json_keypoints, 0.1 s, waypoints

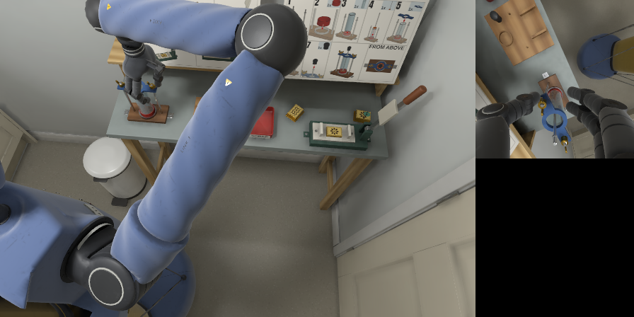R 577 61 1016, 1 1 -100, -99 15 0, 48, tips 0 -38 177, 15 32 178, -15 32 178. Base. Camera 109 -490 1856, 40 19 -90, 44 -90 1
{"arm": {"points": [576.1, 59.4, 1136.3, 610.4, 56.1, 1016.5, 543.5, 66.1, 1016.2], "thumb": [0.0, -38.0, 177.0], "index": [15.2, 31.9, 177.9], "middle": [-15.2, 32.3, 178.4]}, "base": [0.0, 0.0, 0.000]}

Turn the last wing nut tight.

{"arm": {"points": [564.6, 61.0, 1136.3, 596.6, 58.2, 1016.2, 532.3, 68.4, 1016.5], "thumb": [0.0, -35.8, 176.7], "index": [15.2, 32.3, 178.0], "middle": [-15.2, 33.2, 178.3]}, "base": [0.6, 0.2, 0.000]}
